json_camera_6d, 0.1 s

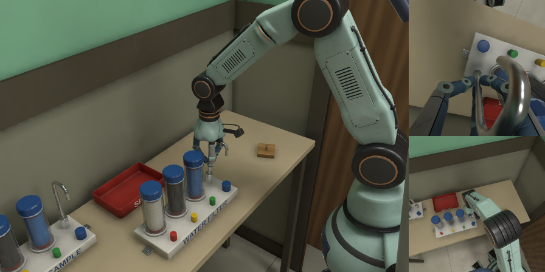R 16 72 1151, 1 84 54, -78 35 -53, 8, tips 0 -11 147, 12 7 148, -10 6 147. Base. Camera 1619, -2 -84 -54
{"arm": {"position": [0.016, 0.072, 1.151], "rotation": [0.631, 0.412, -0.658, -0.776, 0.349, -0.525], "gripper": 0.008, "thumb": [0.000, -0.011, 0.147], "index": [0.012, 0.007, 0.148], "middle": [-0.010, 0.006, 0.147]}, "base": [0.000, 0.000, 0.000]}

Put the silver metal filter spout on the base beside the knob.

{"arm": {"position": [0.016, 0.069, 1.149], "rotation": [0.631, 0.411, -0.658, -0.776, 0.349, -0.525], "gripper": 0.038, "thumb": [0.000, -0.029, 0.146], "index": [0.025, 0.015, 0.146], "middle": [-0.024, 0.014, 0.147]}, "base": [0.000, 0.000, 0.000]}
